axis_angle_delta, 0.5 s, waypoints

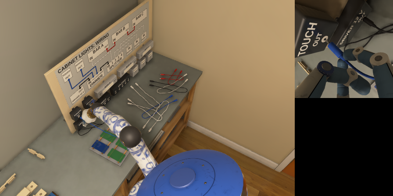R 690 -105 152, 58 2 -81, -81 -1 -58, 15, tips 0 28 100, 8 3 143, -10 3 144. Base. Camera -122 394 1360, 36 -54 -76, -83 -55 0

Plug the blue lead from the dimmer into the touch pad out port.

position: 0.7 0.0 0.0; gripper: 0.0; thumb: 0.0 0.0 0.0; index: -1.1 -0.1 -0.5; middle: 0.9 -0.1 -0.4
